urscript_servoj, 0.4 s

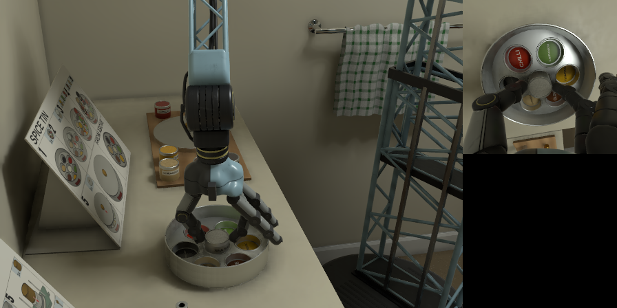R joints 30 83 40 92 -78 40 -89, 700 0 53, -4 3 -100, -77 64 5, 46, tips 0 -36 176, 30 114 165, 0 34 178, -30 118 163. Torso joints 864. Camera 1235 704 711, -55 -69 -47, -78 62 2
servoj([0.5282, 1.4517, 0.6898, 1.6100, -1.3539, 0.6945, -1.5521])
rq_move(178)
set_thumb([0.000, -0.036, 0.176])
set_index([0.030, 0.114, 0.165])
set_middle([0.000, 0.034, 0.178])
set_ring([-0.030, 0.118, 0.163])
set_torso([0.864])

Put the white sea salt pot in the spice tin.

servoj([0.5293, 1.4475, 0.6911, 1.6133, -1.3518, 0.6955, -1.5523])
rq_move(174)
set_thumb([0.000, -0.037, 0.176])
set_index([0.030, 0.114, 0.166])
set_middle([0.000, 0.035, 0.178])
set_ring([-0.030, 0.119, 0.162])
